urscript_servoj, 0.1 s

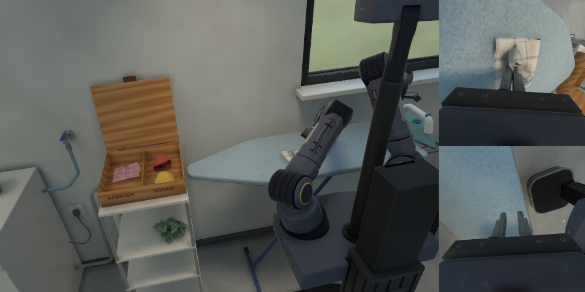R joints -43 41 -95 101 -147 -72 47, 389 -369 1042, 0 9 -100, -97 25 2, 22. L joints -55 84 -41 53 1 88 42, 489 -41 901, -9 58 -81, -11 80 59, 2. Torso joints 539. Base. Camera -654 527 1745, 84 -13 -53, -20 -98 -7
servoj([-0.7430, 0.7190, -1.6629, 1.7613, -2.5607, -1.2639, 0.8280]) # right
rq_move(205) # right
servoj([-0.9556, 1.4682, -0.7198, 0.9331, 0.0168, 1.5282, 0.7271]) # left
rq_move(250) # left
set_torso([0.539])
set_base([0.000, 0.000, 0.0000])

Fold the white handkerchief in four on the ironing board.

servoj([-0.7443, 0.7188, -1.6638, 1.7623, -2.5608, -1.2635, 0.8280]) # right
servoj([-0.9662, 1.4299, -0.7226, 0.9878, 0.0164, 1.4898, 0.7194]) # left
rq_move(255) # left
